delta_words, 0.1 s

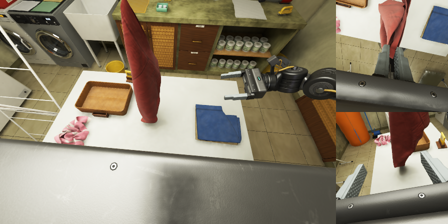R 229 384 319, -96 26 7, 8 0 100, 96. L -110 130 410, 0 100 0, 100 0 -9, 11. Base. Head 5 62. Camera 815, 0 88 47, 100 0 0

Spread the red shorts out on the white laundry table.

R left 1 up 4 away 1 cw 1 tipleft 2 close 3 L right 1 up 3 near 1 cw 9 close 5 B500500500 E500500
